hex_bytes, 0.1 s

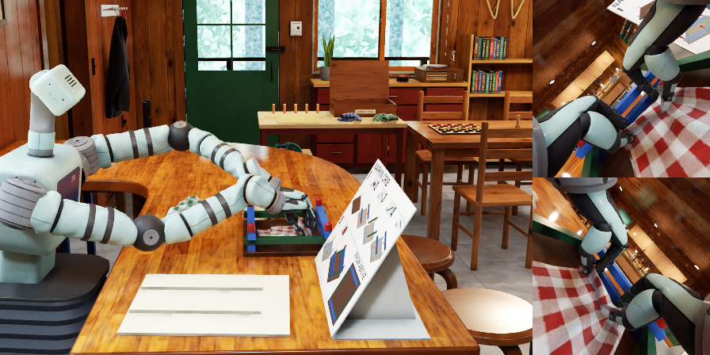R 104 587 1741, 34 94 10, 88 -35 33, 1, tips 11 30 104, 15 42 105, 4 45 104. L 106 586 1820, 36 93 -11, -92 37 13, 0, tips 13 -29 104, 18 -41 105, 5 -43 104. Base. Camera 1626, 0 24 97, 100 0 0

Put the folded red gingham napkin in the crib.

7F08128077FF7FB80DAC78027E980480081080080281D8097FF7F0812800800800AD97FE8167F97F17CE7E68018037F1800800800
